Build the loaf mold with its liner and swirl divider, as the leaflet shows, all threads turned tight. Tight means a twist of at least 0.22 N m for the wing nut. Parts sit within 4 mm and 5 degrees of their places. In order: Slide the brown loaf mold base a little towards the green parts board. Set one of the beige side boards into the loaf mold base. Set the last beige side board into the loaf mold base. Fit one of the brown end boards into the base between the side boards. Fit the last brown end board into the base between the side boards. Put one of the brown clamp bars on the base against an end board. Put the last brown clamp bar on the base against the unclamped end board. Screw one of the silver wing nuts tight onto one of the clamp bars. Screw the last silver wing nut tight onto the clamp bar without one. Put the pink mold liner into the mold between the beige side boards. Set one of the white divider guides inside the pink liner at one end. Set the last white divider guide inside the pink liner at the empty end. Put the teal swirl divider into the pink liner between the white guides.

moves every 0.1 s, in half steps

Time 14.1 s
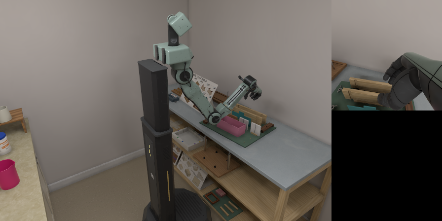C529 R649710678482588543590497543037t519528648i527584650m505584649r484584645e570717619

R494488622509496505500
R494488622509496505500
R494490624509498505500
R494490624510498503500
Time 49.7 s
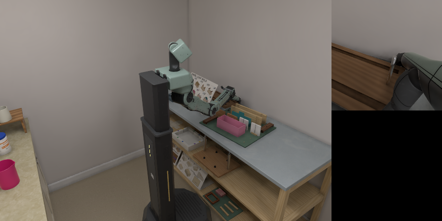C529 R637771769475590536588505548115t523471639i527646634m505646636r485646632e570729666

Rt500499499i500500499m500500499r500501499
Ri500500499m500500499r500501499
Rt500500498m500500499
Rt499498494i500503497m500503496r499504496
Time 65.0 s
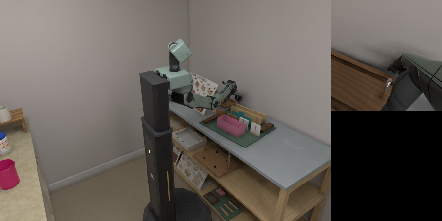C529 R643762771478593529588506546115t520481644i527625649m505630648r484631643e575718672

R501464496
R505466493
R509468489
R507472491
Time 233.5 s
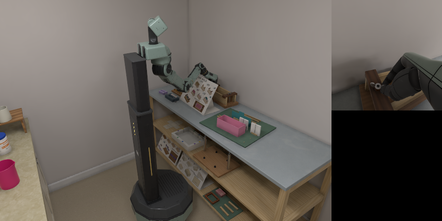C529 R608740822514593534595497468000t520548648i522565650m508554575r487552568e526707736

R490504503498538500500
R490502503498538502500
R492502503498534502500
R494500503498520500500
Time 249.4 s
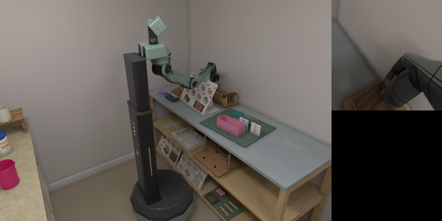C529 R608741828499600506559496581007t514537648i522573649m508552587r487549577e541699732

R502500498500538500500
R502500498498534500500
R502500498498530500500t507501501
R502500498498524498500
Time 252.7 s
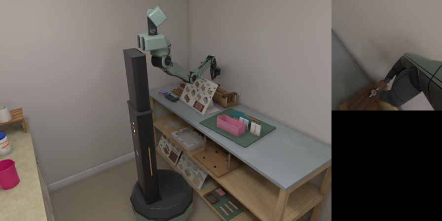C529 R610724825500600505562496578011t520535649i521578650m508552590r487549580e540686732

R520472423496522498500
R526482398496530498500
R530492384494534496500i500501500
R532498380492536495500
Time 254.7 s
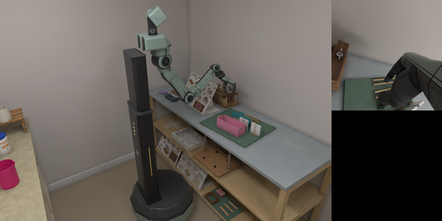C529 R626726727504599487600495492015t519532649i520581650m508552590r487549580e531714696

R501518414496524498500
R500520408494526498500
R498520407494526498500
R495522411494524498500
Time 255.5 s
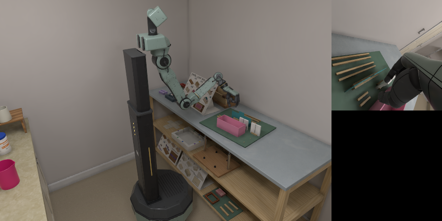C529 R623735686498598480587492452015t519532649i520581650m508552590r487549580e524720683

R479514390493542509500
R475512394495546514500
R473518408497546516500
R476526426497540516500
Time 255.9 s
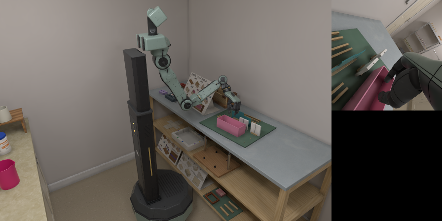C529 R617739664482596481567498426015t519532649i520581650m508552590r487549580e527720678

R484532455497526512500
R492530481500512506500
R498518496
hold
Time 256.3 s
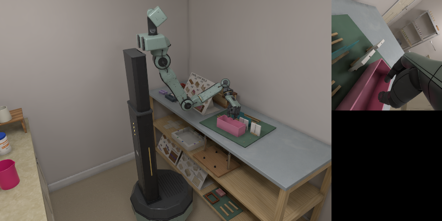C529 R615744659476596483560501420015t519532649i520581650m508552590r487549580e528719677

hold
hold
Rt500497500i500504500
Rt500480502i499524499m499505512r500500507
Rt499454497i499544493m497534539r498511532
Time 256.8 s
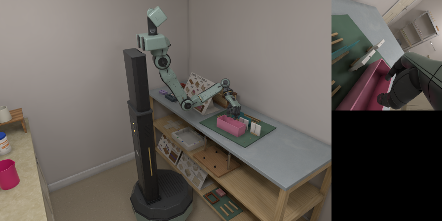C529 R615744660476596482561500420037t519520651i520596650m508555598r487548585e528719677

Rt500437483i502561480m495571541r496554554
Rt500447477i504545481m496590522r495597536
Rt499470481i506524487m500564500r499593506
Rt500489491i506512492
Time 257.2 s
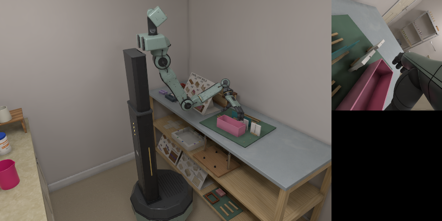C529 R615744659476596482561500421115t519459629i525650630m504646631r483647628e528719677

Rt500496495m502513494r502518490
hold
Rt500503501i500495505m500500503r500497504
Rt500507506i500491509m500493508r500492508
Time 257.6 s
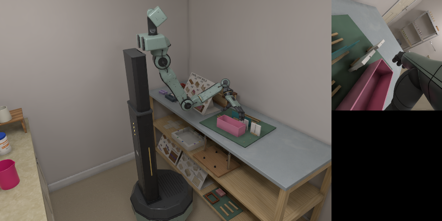C529 R615744660476596482561500421115t519458627i527652630m505653630r484654625e528719677

Rt500510509i500488510m500489510r500489510
Rt500511509i500493505r500489509
Rt501507505i500494504m500494504r500495504
Rt501501502i500496503m500496503r500497503
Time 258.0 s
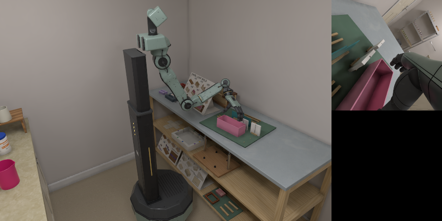C529 R615744660476596482561500420115t520469637i527642638m505643639r484643635e528719677

Rt500499500
Rt499500500i500499501
Rt500502500
Rt500503501
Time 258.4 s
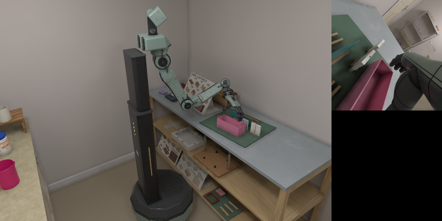C529 R615744660476596482561500421115t519471638i527640640m505640640r484642636e528719677

Ri500498501m500499501
Ri500500501m500500501
R498506500i500501500m500501500
R498518502i500501499m500501499
R500530502
R500536500
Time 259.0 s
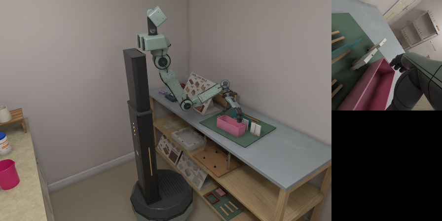C529 R615748660476596482561500420115t519472638i527640639m505641640r484642636e527720677

R500542500
R500542500
R500538500
R500532500
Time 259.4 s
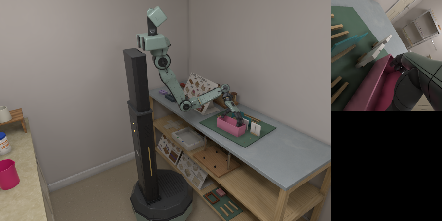C529 R615757660476595482561501420115t519472638i527640639m505641640r484642636e525721676

R500520500
R500508500
hold
hold
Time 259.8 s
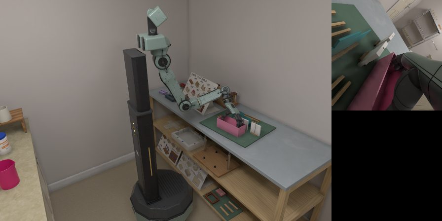C529 R615759660476596482561500420115t519472638i527640639m505641640r484642636e524721676

hold
R500500500t500496498i500504497m500503497r500504497
R500502500t500492495i500507494m500507494r500507494
Rt500490492i500510492m500510492r500510491
R500502500t500490490i500510491m500510491r500510491
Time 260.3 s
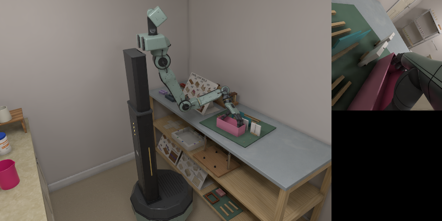C529 R615760660477596482561500420115t519468636i527647634m505645636r484649630e524721676

R500504502t500489489m500510492r500506494
Rt500488488m500510492r500503497
R500504500t501485487m500511493r500503498
R500500500t502483485m501512493r500503498
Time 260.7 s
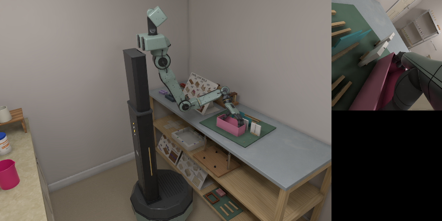C529 R615760660477596482560499420115t517468633i527652629m505648630r484653625e524721676

R498488500t503482484i500504497m501513493
R500474500t504480483m501514493r500503497
R502462500t504479482m500514494
R500456500t504479481i499507496r500501500
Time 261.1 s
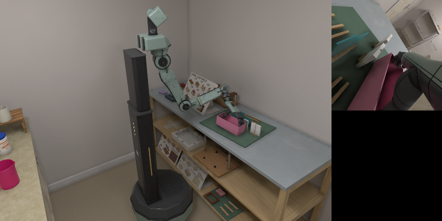C529 R615755660477596482561500421115t518465631i528649630m506650629r484656622e525721676

R500458500t504479480i499508495m500515493r500499501
R500464500t504478480i499510494m500517493
R500478500t504478479i499511493m499518492
Rt504477477i499512492m499519491
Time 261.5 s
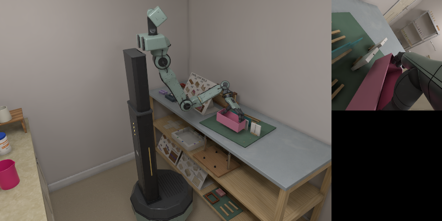C529 R615748660477596482561500421115t519464631i528649631m506649631r484655623e526720677

R500498500t504476476i499513491m499520489
Rt504475475i499514491m499521489
R500496500t504474473i499515489m499521488
R500488500t504473473m499522488e500488500
R500472500i499516488m499523487e500472500
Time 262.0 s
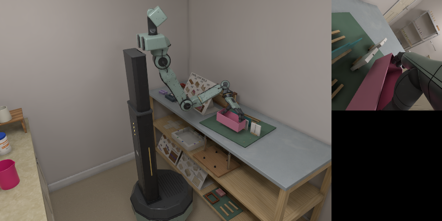C529 R615747660476596482561500420115t519465632i528649631m506649631r484655623e527719677

R500462500t505473472i499517487m499524486e500462500
R500462500m498524485e500462500
R500472500t506472471i498518486m498525484e500472500
Ri498518485
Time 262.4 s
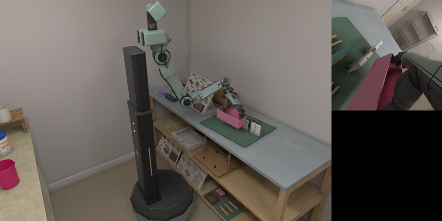C529 R615740660477596482561500421115t518465633i527650630m505650630r484655623e527711677

Ri499519485m499526484
Rt507471470i499519485m499526483
Rt507470469i500519485m499527483
Ri500519484m499527482
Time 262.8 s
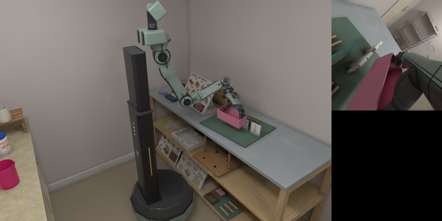C529 R615740660476596482561500421115t519467634i527651629m505652630r484655623e527711677

Rt507469468i500519484
Rt508469467i500520484m499527482
Rt508468466i500520483m499527481
R498492504500496500500
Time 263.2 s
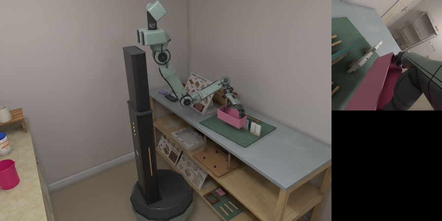C529 R615740660476596482561500421115t520468635i527653628m505653629r484655623e527711677

R495472514498486498500t507467465m499527481
R494454528496474496500t507467464
R493448542496460496500i500520483
R492452553496450496500i500520482m499528480
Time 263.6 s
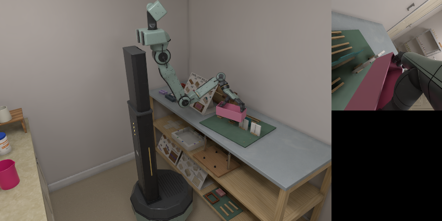C529 R614730667485596475578497438115t520468635i527653628m505653629r484655623e523713678

R497458564496446496500t508467464
R502464568496446498500
R506472575498446498500i500521482
R509478581500448500500m498528480
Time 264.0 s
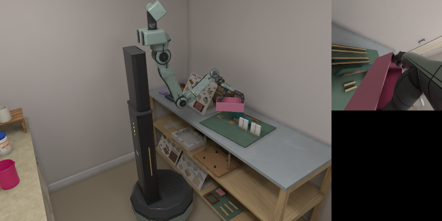C529 R615723682499595469597493476115t520468635i527653628m506653629r484655623e517715679

R513482585500448500500t509467464
R517484590500446500500m498528480
R517488590498446500500i500521482
R517488590498446500500i500520481
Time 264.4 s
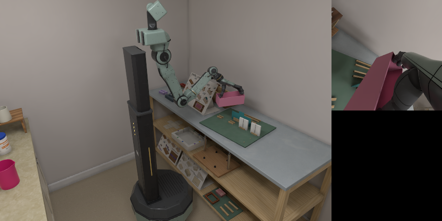C529 R620720702511594468598494517115t521469635i527654628m506654629r484655623e518714682

R517488588500446500500
R515488588502446498500
R515490588502446498500t508466463i500520482m497527479
R513488587500446498500
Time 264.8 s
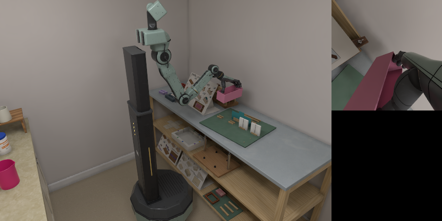C529 R624718722524594475583494556115t521469635i527654627m506654628r484655623e521712685

R513488587500446498500
R511490587502448498500
R507490585502452498500m497527480
R506490579502454498500i500520483
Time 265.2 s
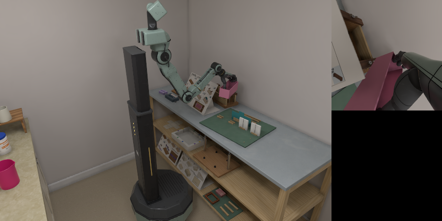C529 R626716741534593485555493583115t521469635i527654627m505654628r484655623e528709689

R502494570502458500500
R501496566504462500500
R501494564504464500500t508465463m497527481
R499496564502466500500
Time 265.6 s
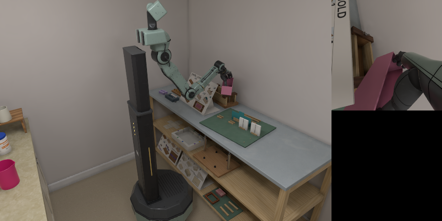C529 R626715757537593496528493596115t521469636i527654627m505654628r484655623e534705694

R497496566502466500500
R496496570502462500500i501520483
R496498576502460500500i501520484m497526481
R493498582502458500500i501519484
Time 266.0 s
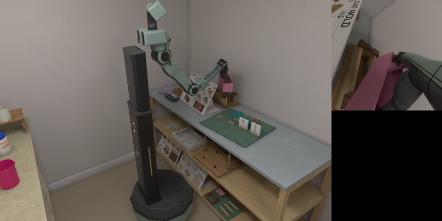C529 R626715774537593507498493600115t521469636i527654628m505654628r484655623e540698700

R491500590502454500500
R488506593504452500500
R489516585504458500500
R490526571502464500500m498526482
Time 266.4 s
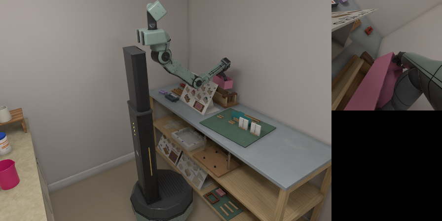C529 R623718794532592520465492593115t521469636i527654628m505654628r484655623e549687709

R492532550502474500500i502519482
R496532526502488500500t507465463
R497524508502496500500
hold
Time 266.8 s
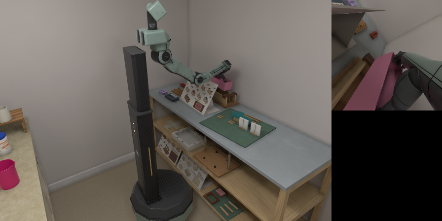C529 R623724799530592524456491590115t521469636i528654627m506654628r484655623e552682713

hold
Rm496526482
hold
R500494500e502492502
R500480500i500519483e502478502
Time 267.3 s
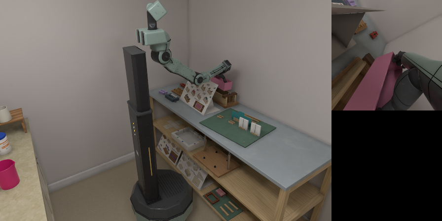C529 R623724799530592524457491590115t521469636i528654627m506654628r484655623e552681713

R500466500e502468502
R498466498e500468500
R498478498e500478500
Rm496525482
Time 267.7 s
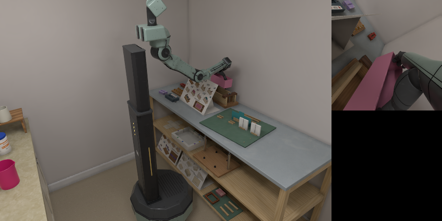C529 R623717799530592524457491590115t521469636i527654627m505654628r484655623e552675713

Rm496525483
hold
hold
R498496500
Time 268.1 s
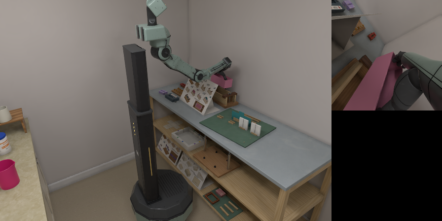C529 R623718799530592524457491590115t521469636i527654627m505654628r484655623e552675713

R498490500
R500482498498502498500i501520483
R500490496497502494500
R500522494495502490500t506465463
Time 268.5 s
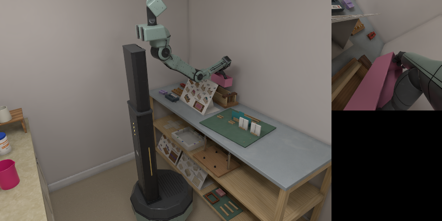C529 R623716799533592522457493590115t520469636i527654628m505654628r484655623e551676713

R500542494497502492500i502519483
R500538496
R500522500500500498500
R500508500m496525484
